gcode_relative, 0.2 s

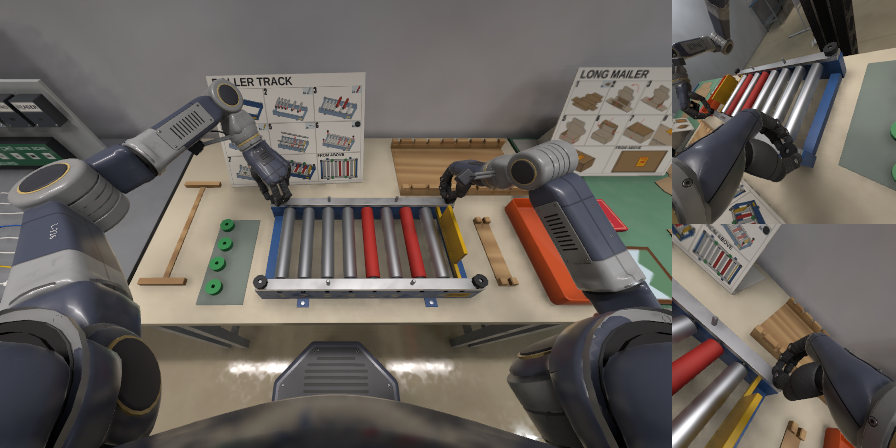R 512 -296 90, 1 1 -100, 98 18 1, 0, tips 28 48 117, 24 60 124, 6 64 124, -10 41 58, -21 40 54. L 509 161 88, 0 -1 -100, 64 77 -1, 19, tips 27 -30 124, 24 -65 126, 5 -62 125, -10 -42 56, -22 -42 51. Base. Head 0 56. Camera 107 1 561, 55 0 -83, 0 -100 0

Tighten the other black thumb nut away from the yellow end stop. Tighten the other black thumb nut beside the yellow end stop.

T1 G91 G1 X-0.2 Y-0.4 Z-0.2 A0.2 B0.1 C8.3 S43.8
T1 M100 (thumb) -2.3 -10.8 0.1
T1 M100 (index) 0.6 3.5 -0.1
T1 M100 (middle) 0.8 3.7 0.4
T1 M100 (little) 0.1 0.5 0.9
T2 G91 G1 X-0.8 Y-0.4 Z1.0 A0.2 B0.1 C8.1 S24.2
T2 M100 (thumb) 0.5 3.1 0.1
T2 M100 (index) 0.3 -3.4 0.3
T2 M100 (middle) -0.9 -3.6 0.4
M100 (base) 0.2 -0.1 -0.1
